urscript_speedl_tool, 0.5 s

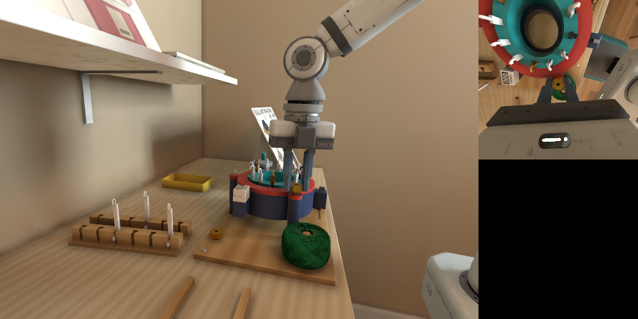R 114 150 468, 0 100 -1, 100 0 0, 23. Base. Camera 1060, 1 22 98, 100 -3 0

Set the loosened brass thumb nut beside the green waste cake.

speedl(in_tool([0.000, 0.000, -0.002, -0.01, 0.00, -1.25]), a=5)
rq_move(254)
set_base([0.000, 0.000, 0.000])
